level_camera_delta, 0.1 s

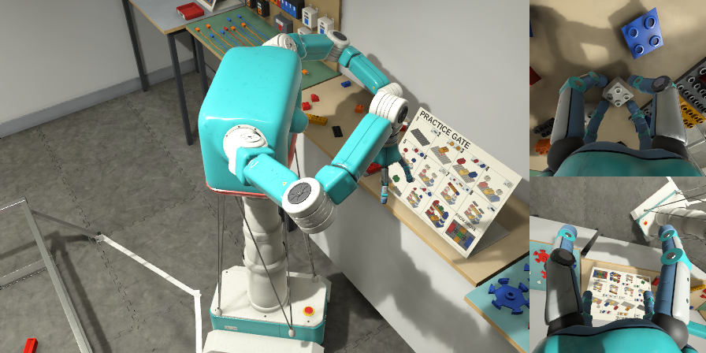R 240 966 1041, -1 100 0, 2 0 100, 126, tips 0 -73 123, 72 0 123, 0 72 123, -72 0 123. L 384 1354 1664, 0 100 -1, 30 -1 -95, 44, tips 0 28 123, 28 0 123, 0 -28 123, -29 0 123. Base. Camera 1375, -3 67 74, 100 5 0

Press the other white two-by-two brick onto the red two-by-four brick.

R500500500t500500500i500500500r500500500 L500500500500500500492t500496500i495500500m500504500r504500500
